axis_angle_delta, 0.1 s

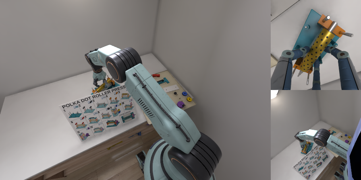R 615 183 83, -2 3 -100, 87 49 0, 46, tips 0 -28 148, 26 20 150, -26 19 149. Base. Head -26 54. Camera 37 178 732, 52 -25 -81, -44 -90 0

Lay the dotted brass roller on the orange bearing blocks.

position: 0.1 0.1 0.3; rotation: 0.00 0.09 -1.00 0.5; gripper: 5.7; thumb: 0.0 -0.7 -0.1; index: 0.7 0.3 -0.1; middle: -0.6 0.3 -0.1
base: 0.0 0.0 0.0
